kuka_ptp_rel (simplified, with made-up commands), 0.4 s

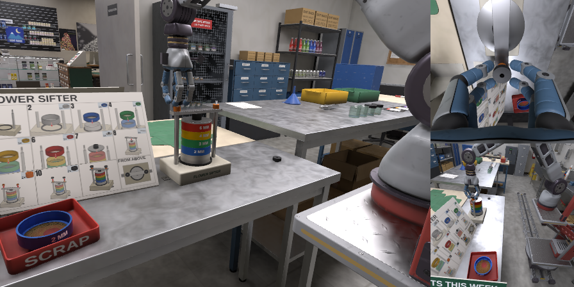R joints -13 39 82 0 59 -168, 869 139 254, 0 0 -100, -100 -2 0, 26, tips 18 -21 147, 18 21 146, -18 21 146, -18 -21 147. Torso joints 482. Base. Camera 115 541 382, 77 -57 -29, -58 -81 6

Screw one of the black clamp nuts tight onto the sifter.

PTP_REL {A1 0.00, A2 0.01, A3 -0.02, A4 0.00, A5 0.02, A6 0.34}
GRIP(15.0)
SET_thumb({thumb_x 0.0, thumb_y 6.0, thumb_z 0.0})
SET_index({index_x 0.0, index_y -4.9, index_z -0.7})
SET_middle({middle_x 0.0, middle_y -5.1, middle_z -0.3})
SET_ring({ring_x 0.0, ring_y 4.9, ring_z 0.0})
